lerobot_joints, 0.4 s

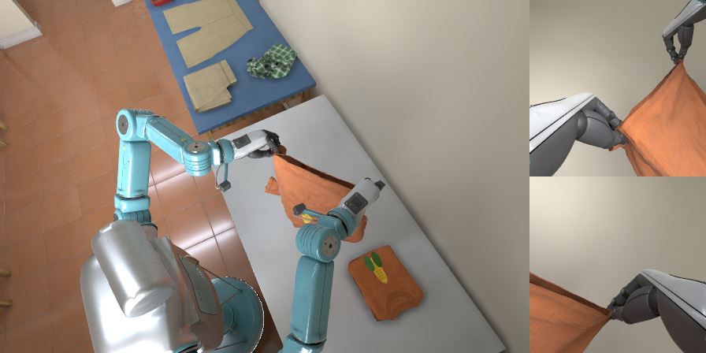R joints 126 26 -84 71 -114 57 -134, 671 -110 1398, 56 18 -81, 80 13 59, 0, tips 12 44 124, 21 47 125, 5 51 126. L joints 147 38 -101 108 67 -71 80, 538 128 1373, 56 -9 -82, -83 -5 -56, 0, tips 13 -41 125, 22 -50 126, 3 -52 126. Torso joints 323. Base. Camera 374 -310 2118, 12 46 -88, 87 -47 -12
{"right_j1.pos": 125.8, "right_j2.pos": 26.3, "right_j3.pos": -83.7, "right_j4.pos": 71.3, "right_j5.pos": -114.4, "right_j6.pos": 56.5, "right_j7.pos": -134.1, "right_grip.pos": 0, "right_thumb_x.pos": 11.6, "right_thumb_y.pos": 43.8, "right_thumb_z.pos": 124.3, "right_index_x.pos": 21.3, "right_index_y.pos": 47.1, "right_index_z.pos": 124.6, "right_middle_x.pos": 5.2, "right_middle_y.pos": 51.5, "right_middle_z.pos": 125.9, "left_j1.pos": 146.9, "left_j2.pos": 37.9, "left_j3.pos": -100.9, "left_j4.pos": 108.0, "left_j5.pos": 66.9, "left_j6.pos": -71.1, "left_j7.pos": 80.5, "left_grip.pos": 0, "left_thumb_x.pos": 12.6, "left_thumb_y.pos": -40.9, "left_thumb_z.pos": 125.0, "left_index_x.pos": 21.7, "left_index_y.pos": -49.9, "left_index_z.pos": 125.5, "left_middle_x.pos": 2.7, "left_middle_y.pos": -51.6, "left_middle_z.pos": 125.6, "t1.pos": 323.0, "forward.pos": 0.0, "left.pos": 0.0, "turn_left.pos": 0.0}

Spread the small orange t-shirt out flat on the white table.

{"right_j1.pos": 123.8, "right_j2.pos": 17.7, "right_j3.pos": -86.7, "right_j4.pos": 57.0, "right_j5.pos": -120.5, "right_j6.pos": 51.7, "right_j7.pos": -135.1, "right_grip.pos": 0, "right_thumb_x.pos": 20.6, "right_thumb_y.pos": 81.2, "right_thumb_z.pos": 102.7, "right_index_x.pos": 17.3, "right_index_y.pos": 23.2, "right_index_z.pos": 111.2, "right_middle_x.pos": 5.2, "right_middle_y.pos": 36.4, "right_middle_z.pos": 117.9, "left_j1.pos": 151.3, "left_j2.pos": 21.5, "left_j3.pos": -101.7, "left_j4.pos": 102.9, "left_j5.pos": 67.6, "left_j6.pos": -84.4, "left_j7.pos": 89.8, "left_grip.pos": 0, "left_thumb_x.pos": 20.3, "left_thumb_y.pos": -81.6, "left_thumb_z.pos": 102.5, "left_index_x.pos": 17.7, "left_index_y.pos": -24.2, "left_index_z.pos": 110.8, "left_middle_x.pos": 4.7, "left_middle_y.pos": -37.3, "left_middle_z.pos": 117.7, "t1.pos": 322.1, "forward.pos": 0.0, "left.pos": 0.0, "turn_left.pos": 0.0}
